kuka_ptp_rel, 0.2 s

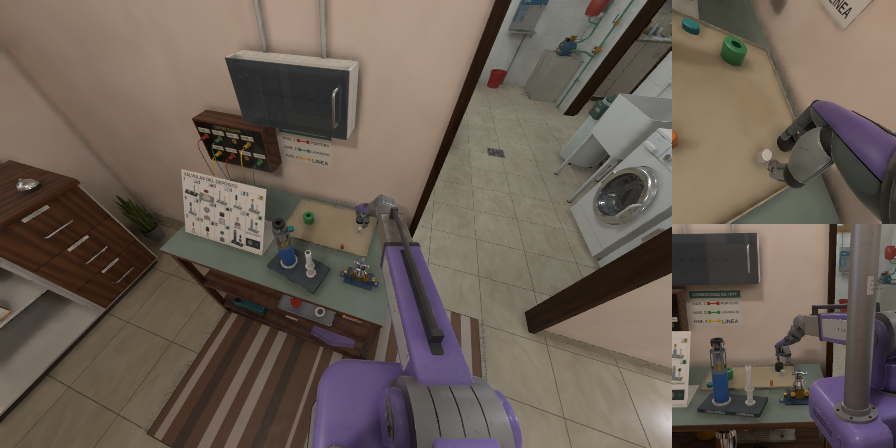R joints -4 79 128 21 -47 -36, 736 108 74, 0 0 -100, 87 50 0, 18, tips 15 22 122, 15 75 123, 6 37 87, -9 31 78, -18 32 70. Torso joints 661. Base. Head 4 49. Camera 34 177 864, 65 4 -76, 7 -100 0

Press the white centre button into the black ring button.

PTP_REL {A1 -0.04, A2 -1.08, A3 3.1, A4 0.34, A5 1.01, A6 -0.49}
GRIP(18.2)
